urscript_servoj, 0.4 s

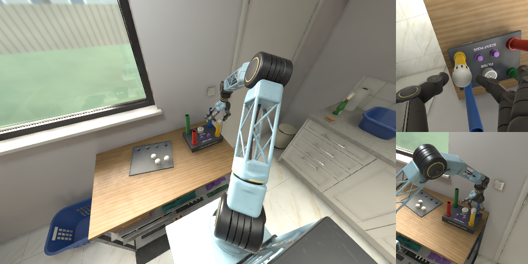R joints 44 42 21 87 -12 54 -94, 713 -369 258, 3 6 -100, 30 95 6, 55, tips 0 -40 176, 30 113 166, 0 39 178, -30 111 168. Torso joints 583. Base. Camera 15 167 938, 65 -31 -69, -43 -90 0
servoj([0.7764, 0.7289, 0.3620, 1.5142, -0.2167, 0.9417, -1.6417])
rq_move(162)
set_thumb([0.000, -0.040, 0.176])
set_index([0.030, 0.113, 0.166])
set_middle([0.000, 0.039, 0.178])
set_ring([-0.030, 0.111, 0.168])
set_torso([0.583])
set_base([0.000, 0.000, 0.0000])

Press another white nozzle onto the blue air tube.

servoj([0.7598, 0.6133, 0.3890, 1.6174, -0.1905, 0.9596, -1.6112])
rq_move(161)
set_thumb([0.000, -0.041, 0.176])
set_index([0.030, 0.124, 0.157])
set_ring([-0.030, 0.124, 0.158])
set_base([0.000, 0.000, 0.0003])
